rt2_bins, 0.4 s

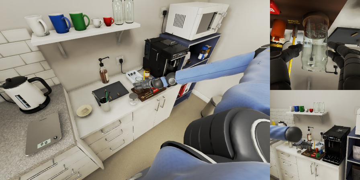R 710 -509 107, 82 1 -57, -1 100 0, 70, tips 0 -47 176, 15 45 178, -15 46 178. Base. Head -34 44. Camera 121 -55 737, 60 -41 -69, -57 -82 0

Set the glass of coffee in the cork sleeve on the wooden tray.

0 128 128 127 128 128 128 108 128 117 128 128 138 128 128 138 128 128 128 128 128 128
